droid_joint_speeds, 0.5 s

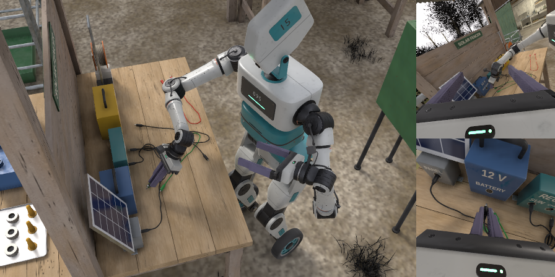R joints 71 20 -79 91 -143 88 80, 606 -89 78, 57 -12 -81, -21 -98 0, 11. L joints 28 40 33 121 -63 91 -36, 377 236 424, 38 -92 -11, -89 -33 -32, 128. Torso joints 363. Base. Camera 1057 928 1592, -39 -54 -75, -81 59 0

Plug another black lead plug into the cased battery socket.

[0.00, -0.22, 0.00, -0.52, -0.05, -0.10, 0.05, 1.00, 0.00, 0.00, 0.00, 0.00, 0.00, 0.00, 0.00, 0.00, -0.001, 0.000, 0.000, 0.000]
